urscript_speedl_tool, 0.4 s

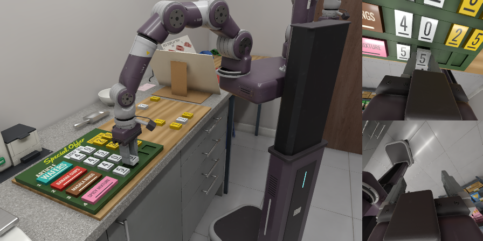R 699 269 1392, 0 100 0, 85 0 53, 94. L -182 522 787, 0 100 1, 45 -1 89, 33. Base. Camera 1493, -1 44 90, 100 2 0

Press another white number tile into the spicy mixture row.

speedl(in_tool([0.000, 0.000, 0.000, 0.00, 0.00, 0.00]), a=5) # right
rq_move(0) # right
speedl(in_tool([0.001, 0.001, 0.038, 0.00, 0.00, 0.00]), a=5) # left
rq_move(253) # left
set_base([0.000, 0.000, 0.000])
